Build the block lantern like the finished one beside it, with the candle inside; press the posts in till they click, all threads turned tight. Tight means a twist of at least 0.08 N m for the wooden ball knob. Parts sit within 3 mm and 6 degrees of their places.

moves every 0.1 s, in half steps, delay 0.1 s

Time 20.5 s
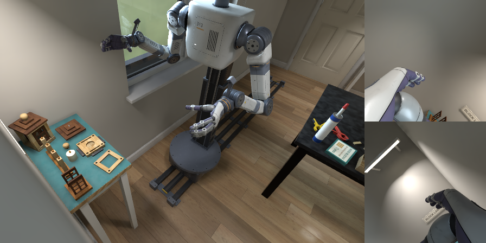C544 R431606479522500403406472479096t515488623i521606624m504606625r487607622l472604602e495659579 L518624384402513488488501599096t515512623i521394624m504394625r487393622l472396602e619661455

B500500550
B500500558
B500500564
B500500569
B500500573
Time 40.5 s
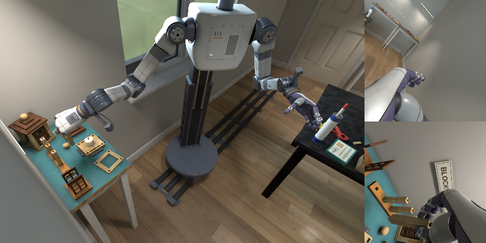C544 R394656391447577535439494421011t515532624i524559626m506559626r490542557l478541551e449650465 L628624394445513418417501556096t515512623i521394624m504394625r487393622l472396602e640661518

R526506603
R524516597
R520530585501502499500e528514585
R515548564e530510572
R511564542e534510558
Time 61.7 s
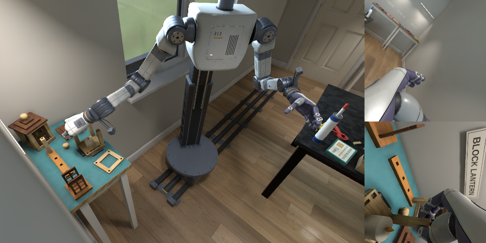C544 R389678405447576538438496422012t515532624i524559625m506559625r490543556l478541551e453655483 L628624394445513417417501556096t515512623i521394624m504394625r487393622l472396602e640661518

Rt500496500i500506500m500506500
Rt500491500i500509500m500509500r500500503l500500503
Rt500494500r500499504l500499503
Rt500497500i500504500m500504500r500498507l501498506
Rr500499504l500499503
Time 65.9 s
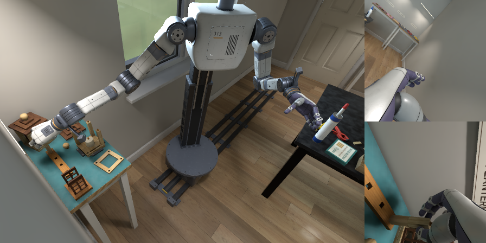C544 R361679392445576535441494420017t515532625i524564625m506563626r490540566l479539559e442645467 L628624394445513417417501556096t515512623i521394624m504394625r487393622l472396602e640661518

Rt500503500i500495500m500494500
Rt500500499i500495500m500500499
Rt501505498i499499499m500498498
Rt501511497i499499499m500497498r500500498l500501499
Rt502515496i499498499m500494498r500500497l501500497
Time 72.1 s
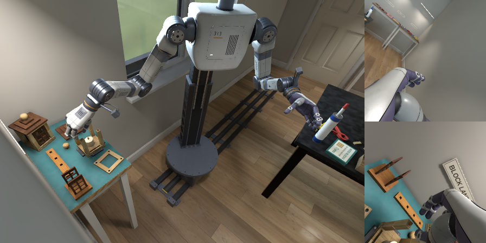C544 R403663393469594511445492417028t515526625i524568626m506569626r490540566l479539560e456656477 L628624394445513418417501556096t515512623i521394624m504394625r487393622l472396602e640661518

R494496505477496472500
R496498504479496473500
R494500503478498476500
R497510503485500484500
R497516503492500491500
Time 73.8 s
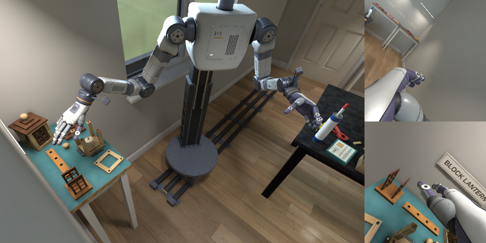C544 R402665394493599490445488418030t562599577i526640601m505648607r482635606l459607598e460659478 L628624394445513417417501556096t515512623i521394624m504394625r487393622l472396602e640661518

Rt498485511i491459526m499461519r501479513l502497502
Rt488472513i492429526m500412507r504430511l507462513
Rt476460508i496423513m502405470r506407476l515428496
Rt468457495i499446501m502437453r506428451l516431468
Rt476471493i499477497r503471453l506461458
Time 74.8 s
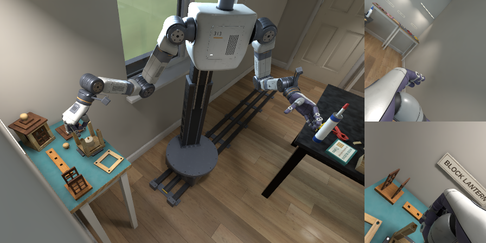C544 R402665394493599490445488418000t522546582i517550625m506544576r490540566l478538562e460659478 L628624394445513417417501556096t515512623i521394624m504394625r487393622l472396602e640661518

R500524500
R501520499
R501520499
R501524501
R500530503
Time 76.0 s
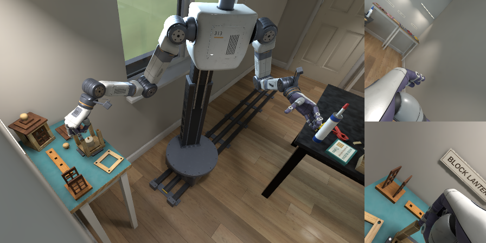C544 R402670393492599488445485418000t521544580i518545624m506544575r490540566l478538560e462660479 L629624394445513417417501556096t515512623i521394624m504394625r487393622l472396602e640661518

R501492501i499505502
R501478501
R494472505i499505502
R484476515i500501500
R467488530i500499500
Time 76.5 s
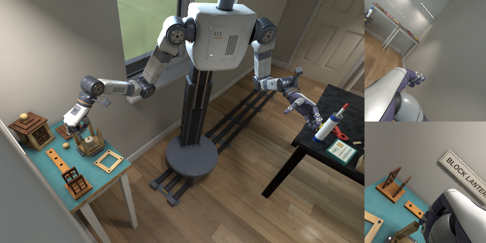C544 R402667394494599490445488418000t521544580i517550625m506544575r490540566l478538560e460659479 L628624394445513417417501556096t515512623i521394624m504394625r487393622l472396602e640661518

R448496544i500498499
R441500548i500498500
R445502547i500499500
R460506533
R478516520
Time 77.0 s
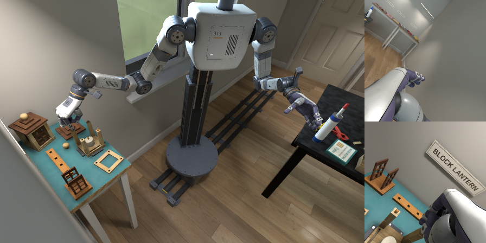C544 R391666403494599490445488418000t521544580i517548625m506544575r490540566l478538560e455656483 L628624394445513418417501556096t515512623i521394624m504394625r487393622l472396602e640661518

R491522508
R499522501
R500518500
R500520500
R500526500
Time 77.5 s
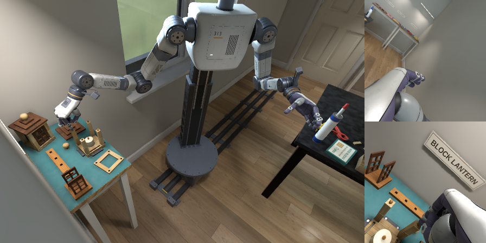C544 R388670406494599489445488418000t521544580i517547624m506544575r490540566l478538560e456657485 L628624394445513417417501556096t515512623i521394624m504394625r487393622l472396602e640661518

R500532500
R501534501i500502501
R501534501i499503501
Ri499504501
hold
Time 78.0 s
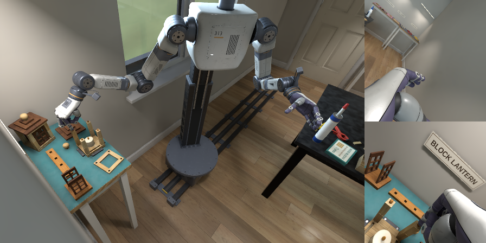C544 R388670406492599488445486418000t521544580i518545624m506544575r490540566l478538560e456657485 L629624394445513417417501556096t515512623i521394624m504394625r487393622l472396602e640661518

hold
R501516501
R503498503
R501484501i499505502
R503474503i499505502
R512474513
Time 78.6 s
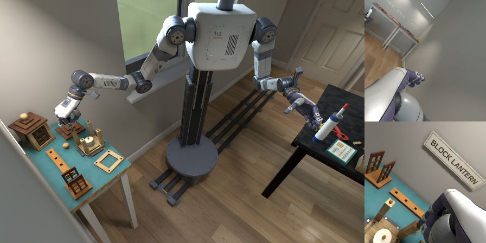C544 R388669406494599490445488418000t521544580i517548624m506544575r490540566l478538560e456657485 L628624393445513418417501556096t515512623i521394624m504394625r487393622l472396602e640662518

R523484528i501500500
R537494544i500498499
R546498553
R547502555i500499500
R540504547i500498500
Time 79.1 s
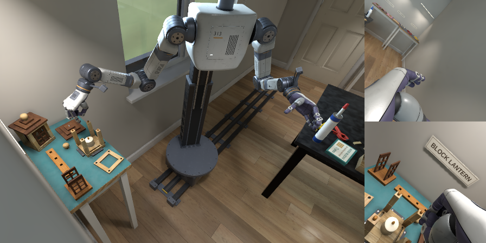C544 R396666415493599489445488418000t521544580i517548624m506544575r490540566l478538560e460658492 L628624394445513417417501556096t515512623i521394624m504394625r487393622l472396602e640661518

R527512530i500499500
R513520515
R503522503
R500522500
R500520500
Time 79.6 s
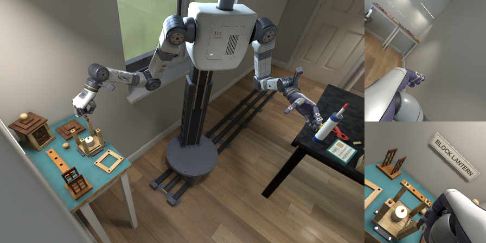C544 R400669421494599490445488418000t521544580i517548624m506544575r490540566l478538560e467661498 L628624394445513417417501556096t515512623i521394624m504394625r487393622l472396602e640661518

R500522500
R500530500i500502501
R499536501i499504501
R499536501i499505502
hold
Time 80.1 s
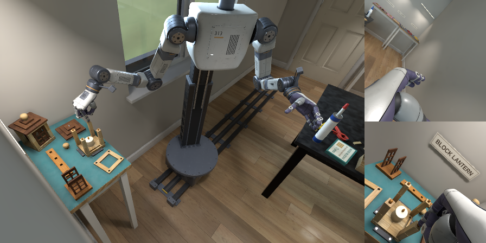C544 R400670421492599488445486418000t521544580i518545623m506544575r490540566l478538560e468661499 L629624394445513417417501556096t515512623i521394624m504394625r487393622l472396602e640661518

hold
Ri499505502
Ri499506502
Ri499507502
Ri499507502
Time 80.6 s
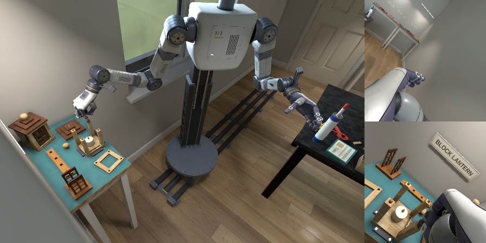C544 R400670421492599488445486418000t521544580i518545624m506544575r490540566l478538560e468661499 L629624394445513417417501556096t515512623i521394624m504394625r487393622l472396602e640661518

hold
hold
hold
R500518500i499506502
R501500501
R500486500i499505502
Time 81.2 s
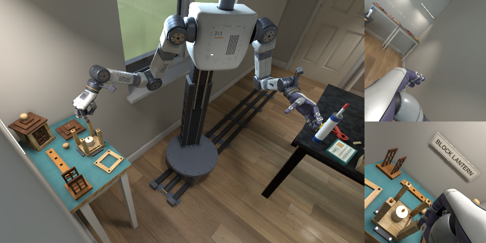C544 R401670421493599489445487418000t521544580i517548624m506544575r490540566l478538560e468661499 L629624394445513417417501556096t515512623i521394624m504394625r487393622l472396602e640661518

R502474496
R513474488
R528484477i501496499
R544494463i501495499
R555498453e521514470
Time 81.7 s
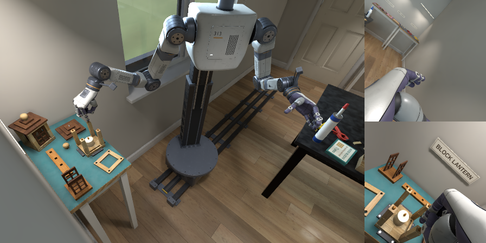C544 R404666418494599489445488418000t521544580i517551626m506544575r490540566l478538560e466661497 L628624394445513417417501555096t515512623i521394624m504394625r487393622l472396602e640661518

R556502452e524514470
R547504460e521510476
R530510473
R513520488
R504522496
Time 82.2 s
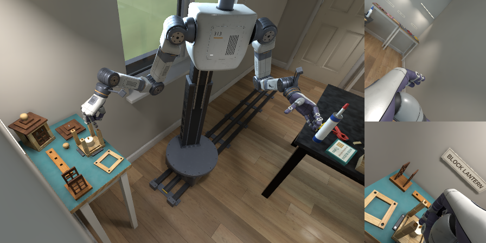C544 R415667409494599490445488418000t521544580i517548625m506544575r490540566l478538560e471663491 L628624394445513417417501555096t515512623i521394624m504394625r487393622l472396602e640661518

R500520500
R500520500
R501524501
R501530501
R501534501
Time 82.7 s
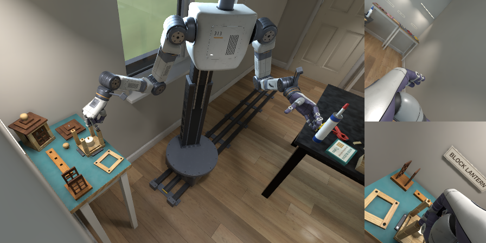C544 R416670408493599488445486418000t521544580i518546624m506544575r490540566l478538560e474664492 L629624394445513417417501556096t515512623i521394624m504394625r487393622l472396602e640661518

R500536500
Ri499503501
hold
Ri499506502
hold
R500528503i498507503
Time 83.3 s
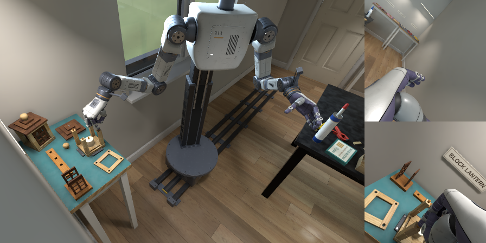C544 R415670408492599488445485418000t521544580i518543623m506544575r490540566l478538560e474664492 L629624394445513417417501556096t515512623i521394624m504394625r487393622l472396602e640661518

R500516503i498508503
R500502503
R500486503i499505501
R500474503
R500468503i500501500
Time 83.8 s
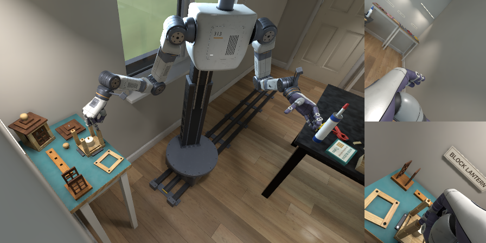C544 R416669409494599490445488418000t521544580i517550625m506544575r490540566l478538560e473664492 L628624394445513417417501556096t515512623i521394624m504394625r487393622l472396602e640662518

R501474501i500501500
hold
Ri500502501
Ri500502501
hold
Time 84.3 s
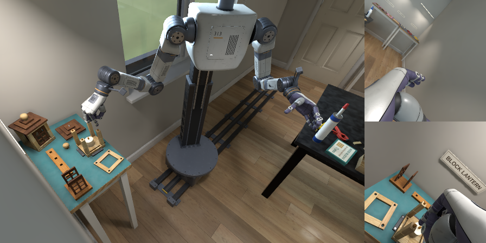C544 R416664409494599490445488418000t521544580i518547624m506544575r490540566l478538560e471663491 L628624394445513417417501556096t515512623i521394624m504394625r487393622l472396602e640661518

hold
Rt500500508i499508502m500500504
Rt498491529i500527504m499504521
Rt496467542i503544502m499525542
Rt495449533i505541499m500548543l501501500
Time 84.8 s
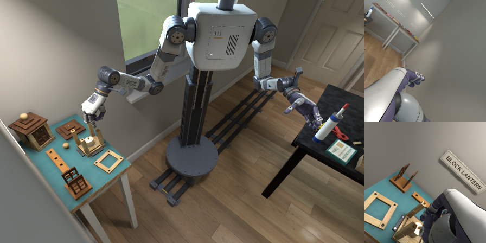C544 R416664409494599490445488418000t520541599i517565628m505544588r490540566l478538560e471663491 L628624394445513417417501556096t515512623i521394624m504394625r487393622l472396602e640661518

Rt496455515i506532496m501557528
Rt498472500i504517496m501536508
Rt499488498m501520501
Rt500495499
Rm500504500
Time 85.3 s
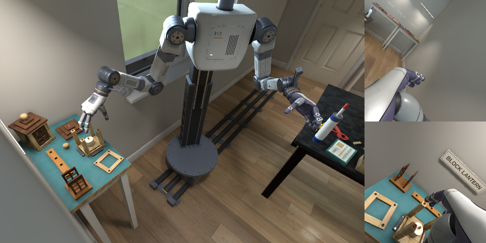C544 R416664409494599490445488418096t515489623i523606624m506604625r490540566l478539560e471663491 L628624394445513417417501556096t515512623i521394624m504394625r487393622l472396602e640661518

hold
hold
R498492491501492501500t500505501i500492501m500494500
R495484483500486503500t500511501i500484501m500488500
R492486470500476506500t500513501m500488500
R489494458500468506500t500513500i500488500m500488500
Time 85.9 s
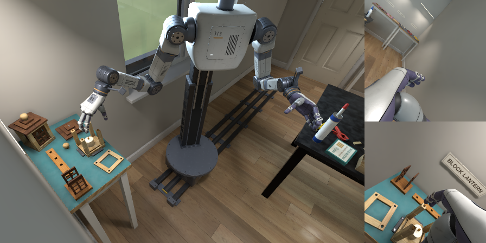C544 R415663407493599490449488415090t515493624i523597625m506600625r490540566l479539560e468662490 L628624394445513417417501556096t515512623i521394624m504394625r487393622l472396602e640661518

R488500454501464507500t500512500i500488500m500488500
R487500453500462508500t500513500i500487500m500488500
R487500453500462508500t500513500i500488500m500488500
R487500453500462508500t500511500i500488500m500488500
R488500454500462508500t500510500i500488500m500488500
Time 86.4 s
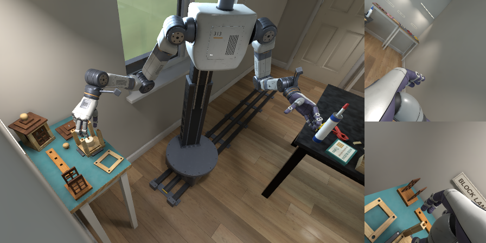C544 R412662396490599488477486404051t515513624i523577625m506581625r490540566l479539560e457657487 L628624394445513417417501556096t515512623i521394624m504394625r487393622l472396602e640661518

R488500454500464508500t500509500i500495500m500488500
R487500453500462508500t500509500i500495500m500495500
R487500453498462507500t500503500m500495500
R488500454498462507500t500504500m500497500
R488500454500464508500t500502499m500498499
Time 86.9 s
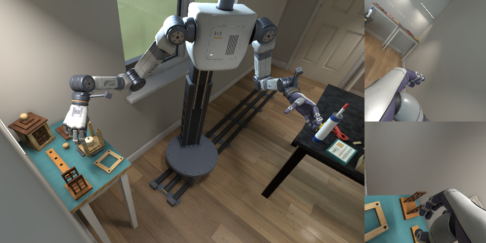C544 R409662384488598484511485402025t515526624i523565625m506567625r490540566l479539560e446650480 L628624394445513417417501556096t515512623i521394624m504394625r487393622l472396602e640661518

R487500453500464508500t500507498i500496499m500497498r500500498l500500498
R488500451500462508500t500501500i500499500m500499500r500500499l501500500
R488500454500462508500t500504500i500497500m500497500r500500499l501500499
R488500454500462508500t500507498i500497499m500496499r500500497l501500497
R487500453500464508500t500499500i500502500m500501500r500500501l500500501
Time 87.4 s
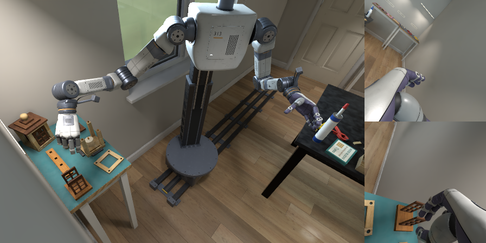C544 R406662372487597480543487411018t515530624i523563625m506563625r490540565l479539559e438641469 L628624394445513417417501555096t515512623i521394624m504394625r487393622l472396602e640661518

R487500453500464508500
R488502457500464508500t500495502r500500502l500500502
R489508461500464508500m500501501
R490518468500470506500
R493526474500478506500
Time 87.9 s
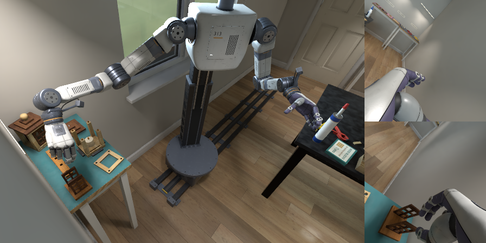C544 R403663361487596476570491429020t515530624i523564625m506564625r490540566l479539559e433630454 L628624394445513417417501555096t515512623i521394624m504394625r487393622l472396602e640661518

R495534483500488503500
R496536490
R500526497
hold
R500502500
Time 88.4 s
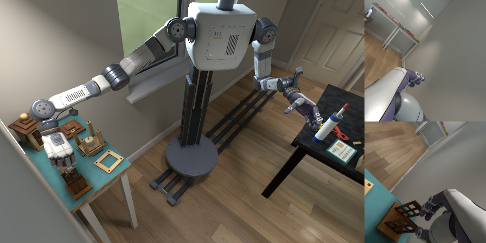C544 R402671357488596474577493437020t515529625i523565625m506564625r490540566l479539559e435626446 L628624394445513417417501555096t515512623i521394624m504394625r487393622l472396602e640661518

hold
hold
R499516499
R499532499
R499538499
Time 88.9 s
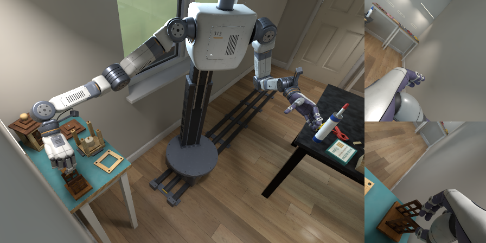C544 R402673357488596474577493437020t515529625i523565625m506564625r490540566l479539559e435626446 L628624394445513417417501556096t515512623i521394624m504394625r487393622l472396602e640661518

R500530500
R500516500
hold
R500500500
hold
hold
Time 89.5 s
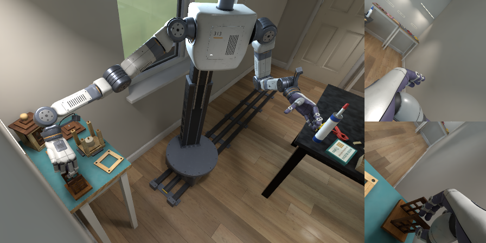C544 R402678356488596474577493437020t515529625i523565625m506564625r490540566l479539559e436627445 L628624394445513417417501556096t515512623i521394624m504394625r487393622l472396602e640661518

Rt500506500i500496500m500495500
hold
Rt500506500i500495500m500495500
Rt500505500i500495500m500494500
Rt500505500i500495500m500495500
Rt500505500i500495500m500494500
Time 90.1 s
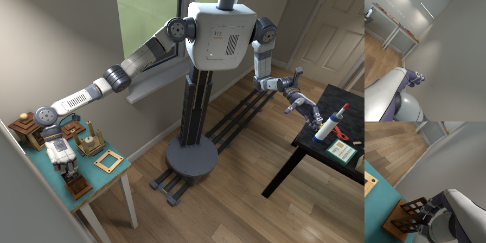C544 R402678356488596474577493437005t515537625i524558625m506557626r490540566l479539559e436627445 L628624394445513417417501556096t515512623i521394624m504394625r487393622l472396602e640661518

Ri500495500
Rt500500499m500499499
Rt501519493i498493497m500492495r500500499l500500499
Rt504535483i497486493m499485491r500500497l500500497
Rt506545473i496481489m498479487l501500497
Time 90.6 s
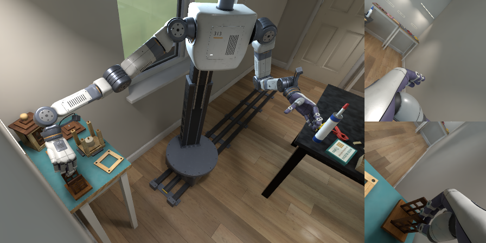C544 R402678356488596474577493437000t515539625i523554625m507554625r490540565l479539559e436627445 L628624394445513417417501556096t515512623i521394624m504394625r487393622l472396602e640661518

Rt506542474r500500497
R500490500r500500497l501501498
R500474500t507541475i497479490l501501498
R500454500r500500497l500500498
R500436500r500500497l500500498
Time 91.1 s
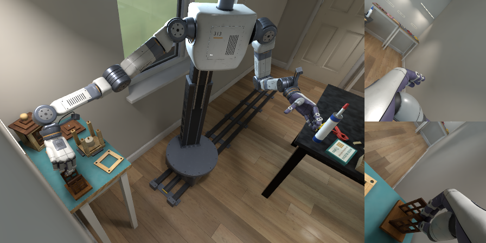C544 R402675356488596474577493437000t515541624i523555625m506554625r490540561l479540555e436627445 L628624394445513417417501556096t515512623i521394624m504394625r487393622l472396602e640661518

R500418500499500499500
R500402500i494480490r500501498l500501498
R500394506
R498390515500500500500
R494402535i496479489r500501499l500501499
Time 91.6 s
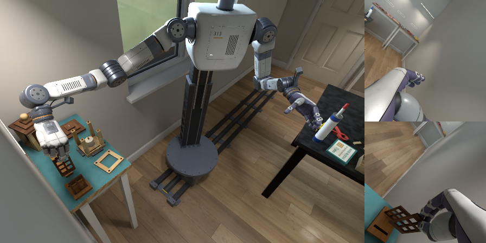C544 R402652357488596474577492437000t516541624i523555625m506554625r490541558l478541552e432622447 L628624394445513417417501556096t515512623i521394624m504394625r487393622l472396602e640661518

R489422559
R485450581
R482472600r499501499
R481490607
R481500609
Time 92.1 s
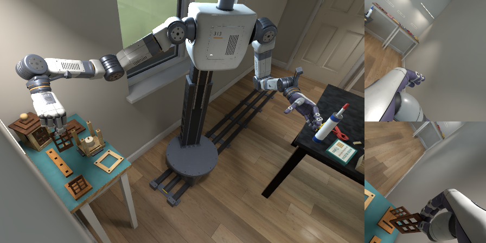C544 R399637375488596473577492437000t516541624i522555625m506554625r490542557l478542551e427622459 L628624394445513418417501556096t515512623i521394624m504394625r487393622l472396602e640661518

R479502611501498499500
R479504614e501522572
R481510609e496508590
R481520609e495500602
R483536594e506508584
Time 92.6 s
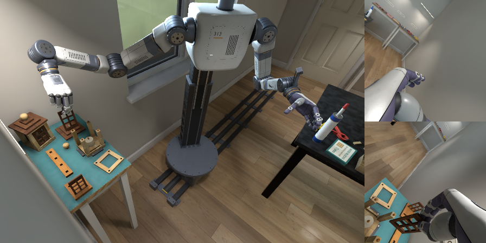C544 R393638403488596473577492437000t516541624i522555625m506554625r490542556l478542551e427629477 L628624394445513418417501556096t515512623i521394624m504394625r487393622l472396602e640661518

R485554573e512512570
R491574546e516514556
R496586525e518518538
R498592513
R500594506
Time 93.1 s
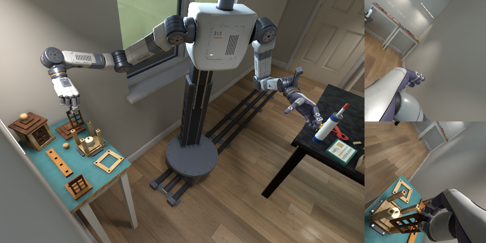C544 R391654417489596474577492437000t516541624i522555625m506554625r490542556l478542551e430632494 L628624394445513418417501556096t515512623i521394624m504394625r487393622l472396602e640661518

R500584500
R501568499501498501500
R501546499t505540475r500501499
R500522500
hold
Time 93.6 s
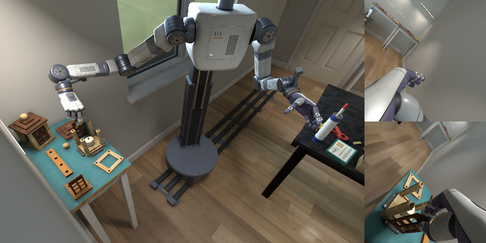C544 R391671417488596474578493438000t515541624i522555625m506554625r490542556l478542551e434637494 L628624394445513417417501556096t515512623i521394624m504394625r487393622l472396602e640661518

hold
hold
R504500496501494501500
R507500493504488502500
R513502485506490503500
R519502480508496506500
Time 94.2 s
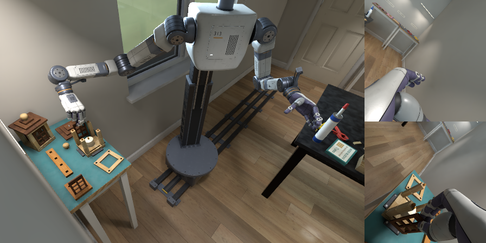C544 R392671416489596475581494442000t515541624i522555625m506554625r490543556l478542551e433637494 L628624394445513417417501556096t515512623i521394624m504394625r487393622l472396602e640661518

R524502476515500511500
R524500470521502514500
R523502469525502513500
R519504467526504511500
R513504472525504510500
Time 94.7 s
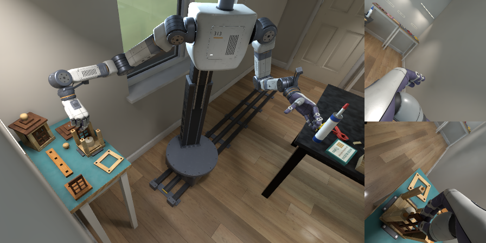C544 R397672410480597491581511442000t515541624i522555625m506554625r490543556l478542551e431635491 L628624394445513417417501555096t515512623i521394624m504394625r487393622l472396602e640661518

R507502478521504508500
R503502489
R502500496504500502500
hold
hold
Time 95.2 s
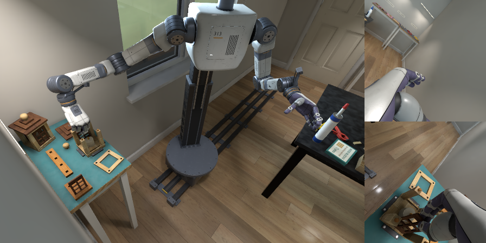C544 R398673407475597503579523442000t515541624i522555625m506554625r490543556l478542551e428631486 L628624394445513417417501555096t515512623i521394624m504394625r487393622l472396602e640661518

hold
R501502499
R503506497
R504506496
R503504497
R502504496
hold
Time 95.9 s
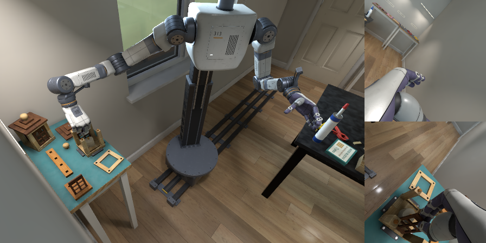C544 R399674406475597503579522442000t515541624i522555625m506554625r490543556l478542551e428631485 L628624394445513417417501556096t515512623i521394624m504394625r487393622l472396602e640661518

R500502497t504540476
R499502499499498501500
R503504503496498504500
R505504509493496507500
R508504515488496508500
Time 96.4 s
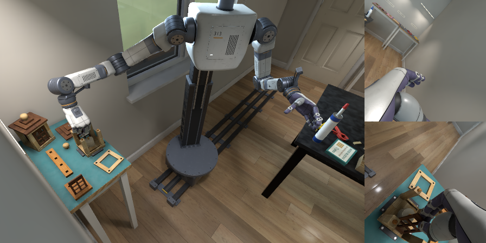C544 R399674406473596502579523443000t515541624i522555625m506554625r490543556l478542551e429632486 L628624394445513417417501556096t515512623i521394624m504394625r487393622l472396602e640661518

R508502517485494508500
R505504514488496505500
hold
R500500500
hold
